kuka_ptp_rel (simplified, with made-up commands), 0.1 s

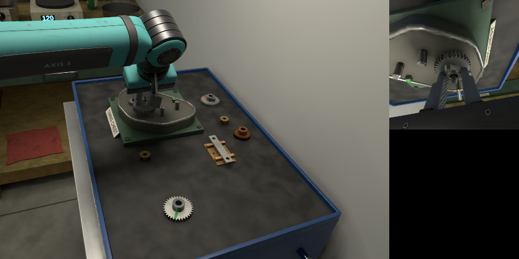R joints 2 -7 101 28 81 -83, 608 85 1042, 10 46 -88, -98 21 -1, 23. Camera 271 -518 1467, 52 61 -60, 80 -60 8

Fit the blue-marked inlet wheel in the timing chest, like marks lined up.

PTP_REL {A1 0.00, A2 0.00, A3 -0.15, A4 -0.01, A5 0.13, A6 0.07}
GRIP(0.0)
